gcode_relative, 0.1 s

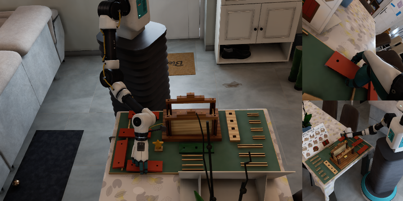R 419 -572 28, -6 -3 -100, 50 -87 0, 56, tips 15 11 124, 24 82 125, 7 83 125, -10 40 66, -21 39 60. Base. Camera 1051 -1265 1254, -47 59 -66, 83 55 -9

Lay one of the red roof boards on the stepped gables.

G91 G1 X0.0 Y0.0 Z0.0 A0.1 B0.0 C-0.5 S40.7
M100 (thumb) 0.0 -3.7 0.0
M100 (index) 0.0 3.8 1.0
M100 (middle) 0.0 -1.7 0.0
